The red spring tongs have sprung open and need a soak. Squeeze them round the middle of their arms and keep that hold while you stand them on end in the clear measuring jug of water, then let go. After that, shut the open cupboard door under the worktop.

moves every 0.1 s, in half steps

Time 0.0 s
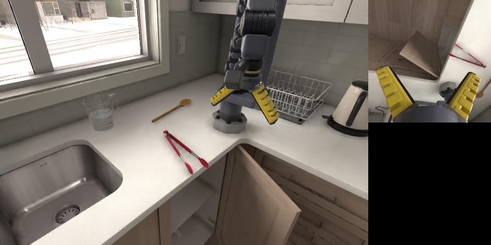C531 R532552348500600499420501560088e541489393

hold
R493508513500498500500
R484518533497492500500
R473528554496482499500
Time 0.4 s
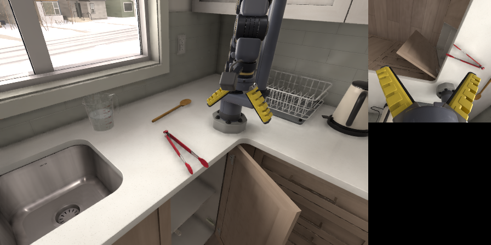C531 R529555352500600498418502557088e540488396

R465536571493472500500
R462546579492466501500
R461548581492464501500
R461554581492462501500
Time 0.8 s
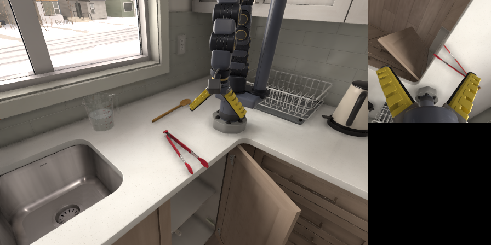C531 R521565369501600491406504534088e533486409

R462554579490462500500
R464556577490464500500
R464556577490462500500
R464558577492462501500
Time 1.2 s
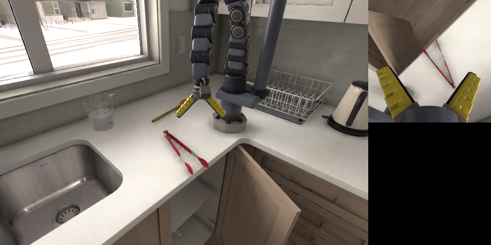C531 R513578387504599484400505505088e520490422

R465560576492464501500
R464560573490464500500
R466562574491462499500
R466564574492462501500
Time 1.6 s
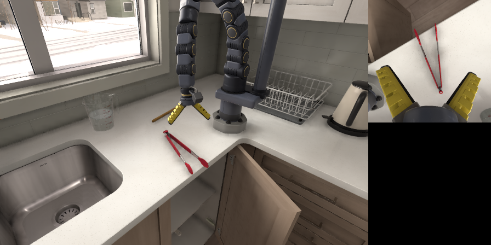C531 R505592403509597479403504476088e505499436

R467564573492462501500
R467562570490464500500
R469560566490466500500
R476552554494474501500
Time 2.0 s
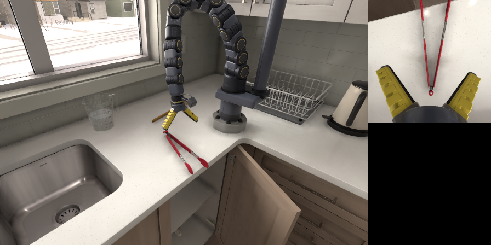C531 R498606418515596475412501452088e491513451

R482538539497486500500
R489522522499494502500
hold
R499500502
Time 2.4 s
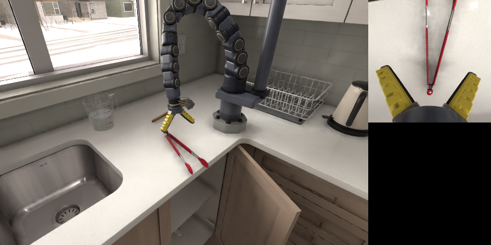C531 R496610422515596475415500448088e488518456

hold
R500500500500500500471
R498516496
R495538489
R495554486
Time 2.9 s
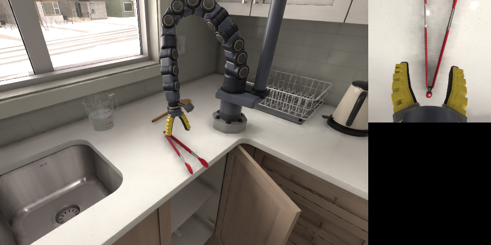C531 R496614421515596475415500448061e486521453

R495562484500502500500
R499556484
R503540490
R502522494
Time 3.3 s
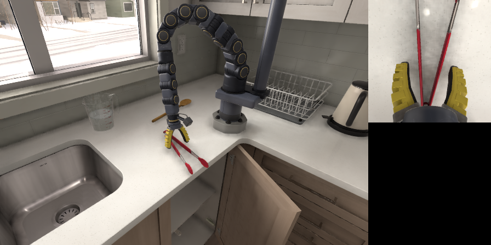C531 R495625418515596475414500448060e482531445

hold
hold
R500500500500500500460
R500500500500500500460
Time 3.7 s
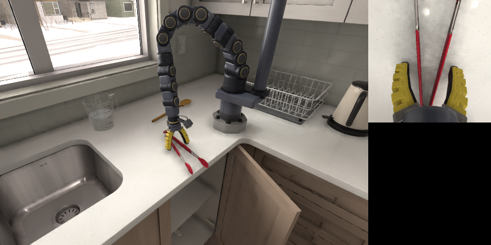C531 R495627418515596475414500448058e482532444

R500500500500500500460
R500500500500500500462
hold
hold
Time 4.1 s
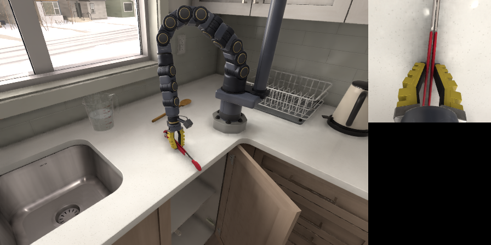C531 R495626418515596475414500448008e482532445

hold
hold
R498496499
R491474496502500501500
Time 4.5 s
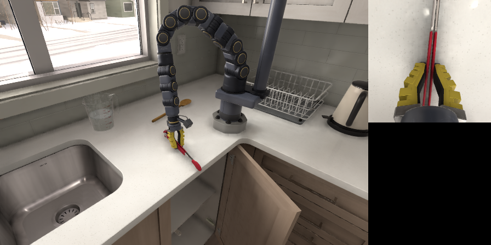C531 R495626418515596475414500448006e482532445

R479448495506500505500
R467432494516498512500
R462426495526496519500
R456424495529498521500
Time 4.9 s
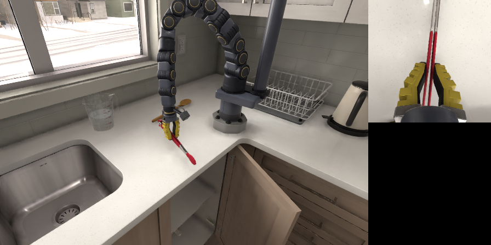C531 R489613417507599487415499447006e488518441

R454426499531498522500
R452430502531496522500
R452432505531496522500
R448432507529498521500
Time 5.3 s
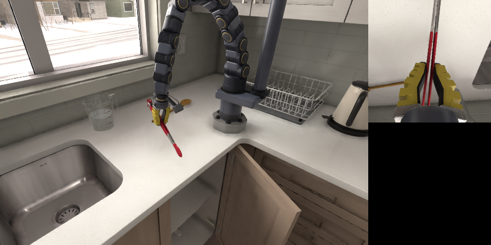C531 R478597417490599510417497445006e497504431

R446434510529498521500
R445436512530498524500
R443438513530496524500
R443440518531496522500
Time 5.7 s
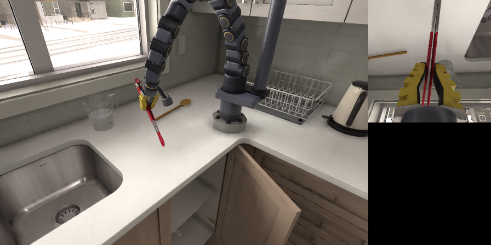C531 R467582420473591531418496442006e502498424

R441440519531496522500
R442442522531498522500
R441444524531498522500
R440446525529496521500
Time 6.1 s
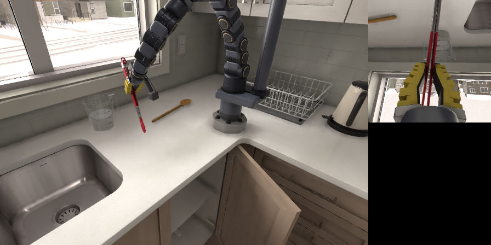C531 R455571424460578548420496440006e503497418

R442448529529496521500
R439450530531498522500
R438452531531498522500
R437454536531496522500
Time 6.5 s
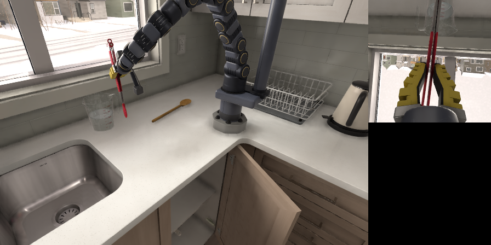C531 R440558431446554565422497437006e501500415

R437458539531496522500
R436464540528496523500
R435470542528496523500
R437478543529496521500
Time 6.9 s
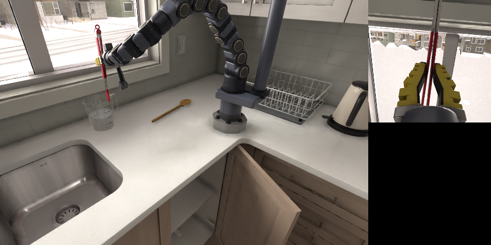C531 R426550440437529572424498435006e495507415

R439490543526498519500
R451502536516498512500
R467506525508498506500
R483506513
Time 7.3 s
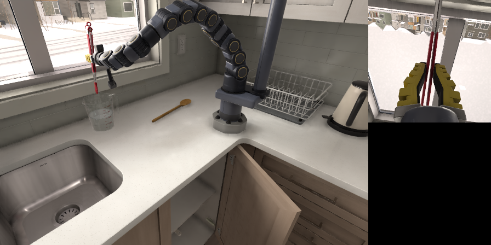C531 R415549448434512574425500434006e487515418

hold
hold
R500500500
R500504500
R502532504
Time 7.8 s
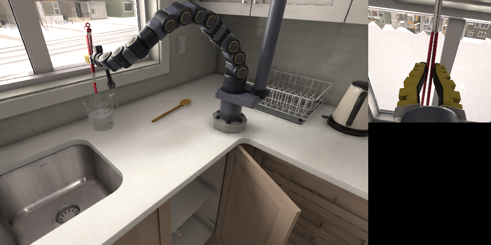C531 R414550449434512574425500434006e486516419

R501564508
R501588508
R501600506
R502606504
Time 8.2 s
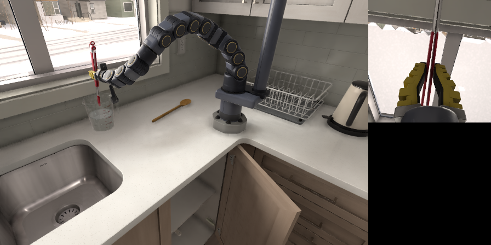C531 R414565450434512574425500434006e482529418

R500600503
R502586501
R502566501
R500544500498500499500
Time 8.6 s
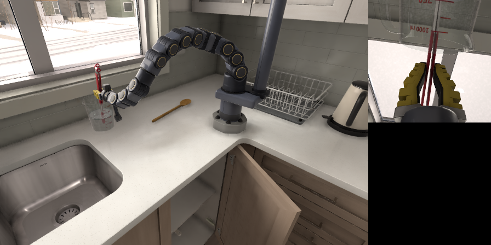C531 R415587451434512574425500434006e478544419

R500528500
hold
R500502500
hold
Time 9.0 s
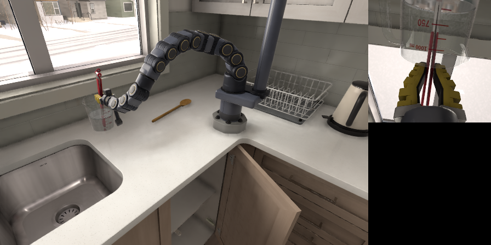C531 R415591451434512574425500434006e477546419

hold
R500500500500500500540
R500500500500500500540
R499500502500500500540
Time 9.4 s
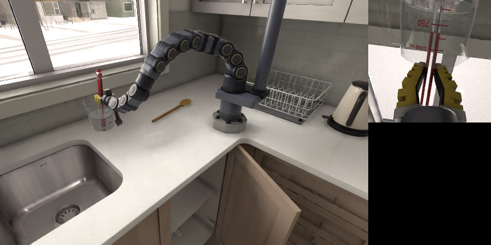C531 R415591451434512574425500434020e477546419

R499502502500500500540
R500500500500500500528
hold
hold
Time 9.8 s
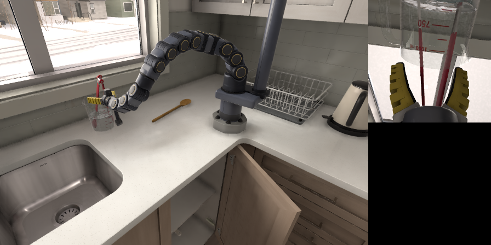C531 R415591451434512574425500434069e477547419

hold
hold
hold
R518496479
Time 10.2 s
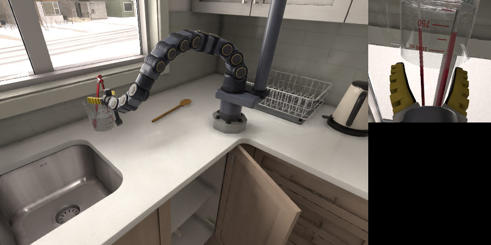C531 R415591451434512574425500434069e477546419

R541492453
R560488435497502500500
R570488427493504503500
R583498434486508505500
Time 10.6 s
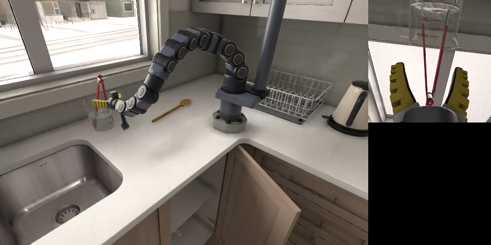C531 R427588438435514575424498435069e487543407

R594508445481512506460
R598514453478514506460
R600518454475516507460
R599518456475516507460
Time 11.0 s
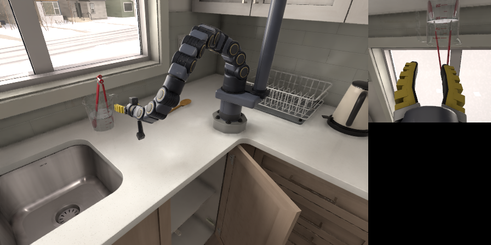C531 R448591426441523578419484444032e503539396

R598518457475516507469e562482456
R601518457475516507500
R602518455475514507500
R600518454476514510500
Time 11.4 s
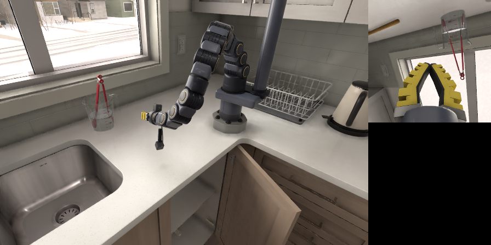C531 R470595417448535578415470457000e517535387

R598518457477516508500
R599518458475516507500
R601518457475514507500
R598518457475514507500
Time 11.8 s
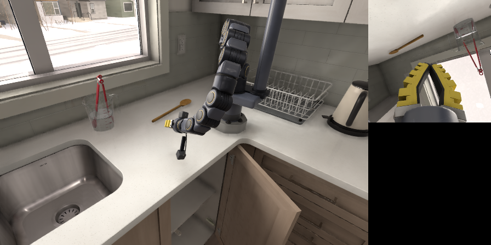C531 R490599408454545576413459472000e533533382

R601518457475514507500
R601518457475514507500
R598518457475516507500
R598518457475516507500
